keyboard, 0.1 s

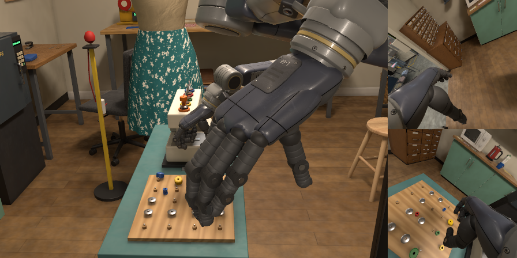R -20 511 1045, 2 99 -13, -100 0 -9, 24, tips 17 20 106, 16 74 108, 6 44 74, -10 40 66, -22 39 59. L 51 210 337, 0 100 0, 95 0 31, 96, tips 15 12 123, 21 -106 124, 4 -106 125, -13 -107 122, -28 -104 102. Base. Camera 661, -2 39 92, 100 4 0

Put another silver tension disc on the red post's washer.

R> d1 f19 s15 q1
